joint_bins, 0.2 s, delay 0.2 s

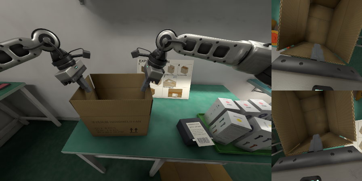R joints 97 30 -88 95 -75 79 -26, 450 -35 264, 0 31 -95, 100 2 0, 0. L joints 90 57 -78 101 -75 89 -44, 445 218 263, 1 -31 -95, -100 -2 0, 0. Torso joints 424. Base. Head 0 40. Camera 125 0 527, 76 0 -64, 0 -100 0

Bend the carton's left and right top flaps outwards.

127 145 126 133 130 129 116 0 125 140 129 122 129 131 110 0 127 128 128 128 128 128
